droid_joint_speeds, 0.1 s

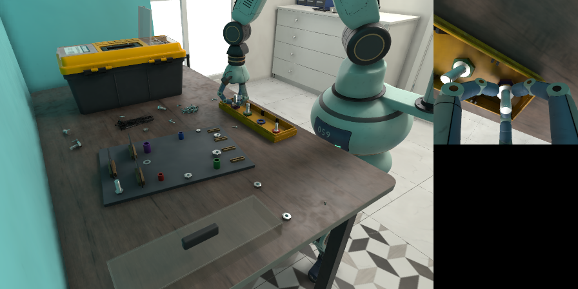R joints 45 20 127 19 26 30, 246 -270 22, 1 0 -100, -2 -100 -1, 21, tips 0 -19 132, 16 9 132, -16 9 132. Torso joints 161. Base. Camera 835 505 453, -46 -71 -53, -83 55 -1

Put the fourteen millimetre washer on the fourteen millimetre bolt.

[0.00, 0.00, 0.00, 0.00, 0.00, 0.00, 0.86, 0.000, -0.023, 0.008, 0.020, 0.015, 0.010, -0.025, 0.015, 0.010, 0.000, 0.000, 0.000, 0.00]
